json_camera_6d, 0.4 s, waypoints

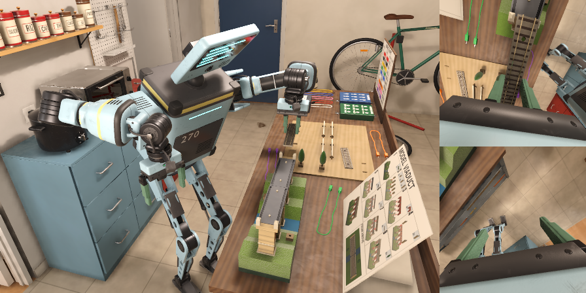R -161 135 961, 4 87 48, -74 35 -57, 110. L 279 -64 1250, 5 86 51, -95 -12 29, 33. Base. Camera 788, -5 -88 -48
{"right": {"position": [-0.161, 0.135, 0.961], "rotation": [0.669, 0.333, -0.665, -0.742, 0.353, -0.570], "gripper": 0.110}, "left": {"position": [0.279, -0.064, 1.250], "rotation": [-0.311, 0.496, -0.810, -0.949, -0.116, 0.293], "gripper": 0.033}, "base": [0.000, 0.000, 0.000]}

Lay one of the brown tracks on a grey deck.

{"right": {"position": [-0.162, 0.135, 0.961], "rotation": [0.669, 0.332, -0.665, -0.742, 0.354, -0.569], "gripper": 0.110}, "left": {"position": [0.248, 0.006, 1.118], "rotation": [-0.328, 0.473, -0.818, -0.943, -0.114, 0.312], "gripper": 0.000}, "base": [0.000, 0.000, 0.000]}
